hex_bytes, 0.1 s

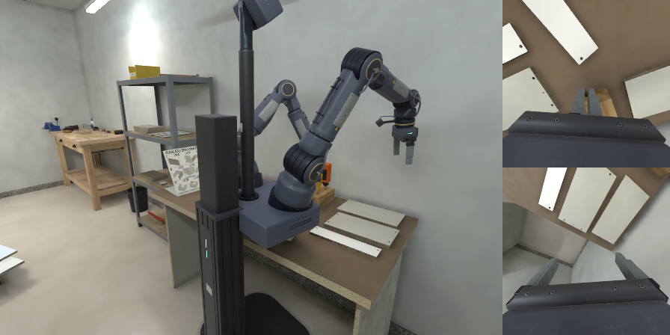R 601 241 987, 13 99 5, 14 -7 99, 110. L 298 486 1221, 0 100 1, -35 -1 94, 6. Base. Camera 597, 0 27 96, 100 1 0

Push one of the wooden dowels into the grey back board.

8008008008008008000007DB6A0867800800800FFF800800800
